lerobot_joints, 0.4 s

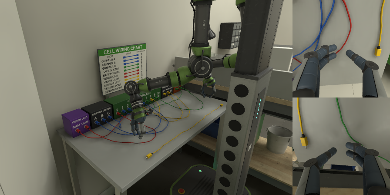R joints 6 -23 97 -15 -110 -19, 227 -268 853, 4 -4 -100, 97 23 3, 22, tips 0 -20 145, 12 19 147, -12 19 146. L joints 44 -10 87 -34 -96 -56, 236 453 853, 3 3 -100, -96 27 -2, 23, tips 0 21 146, 12 -20 147, -12 -19 147. Torso joints 826. Base. Camera -381 1020 1397, 65 -66 -38, -72 -69 -2
{"right_j1.pos": 5.9, "right_j2.pos": -22.8, "right_j3.pos": 97.0, "right_j4.pos": -14.8, "right_j5.pos": -109.9, "right_j6.pos": -18.7, "right_grip.pos": 18, "right_thumb_x.pos": 0.0, "right_thumb_y.pos": -20.2, "right_thumb_z.pos": 145.2, "right_index_x.pos": 11.5, "right_index_y.pos": 19.3, "right_index_z.pos": 146.5, "right_middle_x.pos": -11.5, "right_middle_y.pos": 19.2, "right_middle_z.pos": 146.4, "left_j1.pos": 43.6, "left_j2.pos": -9.9, "left_j3.pos": 86.7, "left_j4.pos": -33.9, "left_j5.pos": -95.9, "left_j6.pos": -56.4, "left_grip.pos": 18, "left_thumb_x.pos": 0.0, "left_thumb_y.pos": 20.7, "left_thumb_z.pos": 145.7, "left_index_x.pos": 11.5, "left_index_y.pos": -19.6, "left_index_z.pos": 146.8, "left_middle_x.pos": -11.5, "left_middle_y.pos": -19.2, "left_middle_z.pos": 146.8, "t1.pos": 826.2, "forward.pos": 0.0, "left.pos": 0.0, "turn_left.pos": 0.0}

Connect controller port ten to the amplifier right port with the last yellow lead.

{"right_j1.pos": 8.9, "right_j2.pos": -26.7, "right_j3.pos": 98.1, "right_j4.pos": -9.0, "right_j5.pos": -109.4, "right_j6.pos": -9.3, "right_grip.pos": 18, "right_thumb_x.pos": 0.0, "right_thumb_y.pos": -19.9, "right_thumb_z.pos": 145.2, "right_index_x.pos": 11.5, "right_index_y.pos": 18.9, "right_index_z.pos": 146.5, "right_middle_x.pos": -11.5, "right_middle_y.pos": 18.7, "right_middle_z.pos": 146.3, "left_j1.pos": 57.8, "left_j2.pos": -3.1, "left_j3.pos": 79.1, "left_j4.pos": -34.6, "left_j5.pos": -94.4, "left_j6.pos": -56.5, "left_grip.pos": 18, "left_thumb_x.pos": 0.0, "left_thumb_y.pos": 21.1, "left_thumb_z.pos": 145.9, "left_index_x.pos": 11.5, "left_index_y.pos": -19.7, "left_index_z.pos": 146.7, "left_middle_x.pos": -11.5, "left_middle_y.pos": -19.3, "left_middle_z.pos": 146.7, "t1.pos": 826.2, "forward.pos": 0.1, "left.pos": 0.0, "turn_left.pos": 0.0}
